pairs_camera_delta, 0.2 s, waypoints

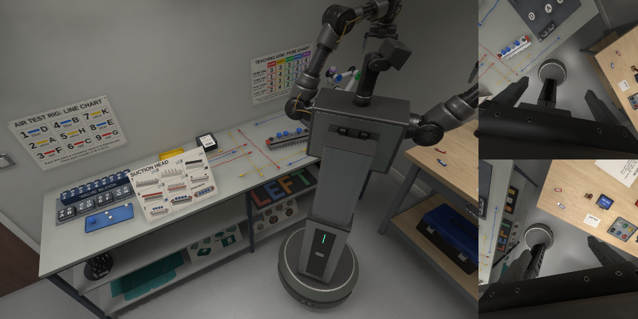R 1079 -337 1181, 7 72 69, 91 25 -35, 110. L 668 -525 1321, 7 72 69, 91 25 -35, 110. Base. Camera 1248, -7 -72 -69

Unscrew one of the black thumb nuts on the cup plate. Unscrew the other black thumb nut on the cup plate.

R: position x=+0 y=+1 z=-1 rotation rx=+0.1 ry=+0.0 rz=+0.0 | L: position x=+0 y=+1 z=-1 rotation rx=+0.1 ry=+0.0 rz=+0.0 | base forward=+0 left=+0 turn_left=+7.4
